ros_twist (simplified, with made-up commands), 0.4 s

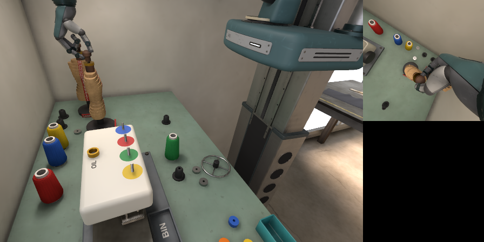R 587 -200 311, -60 8 -80, 79 -11 -61, 11, tips 15 29 124, 16 65 125, 7 44 63. Base. Camera 465 510 478, -27 -79 -54, -96 28 7

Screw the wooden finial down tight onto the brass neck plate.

twist: {linear: {x: -0.003, y: -0.004, z: 0.000}, angular: {x: 0.00, y: 0.00, z: -2.07}}
gripper: {position: 0.000}
thumb: {thumb_x: 0.000, thumb_y: 0.000, thumb_z: 0.000}
index: {index_x: 0.000, index_y: 0.000, index_z: 0.000}
middle: {middle_x: 0.000, middle_y: 0.000, middle_z: 0.000}
cmd_vel: {linear: {x: 0.000, y: 0.000}, angular: {z: 0.000}}
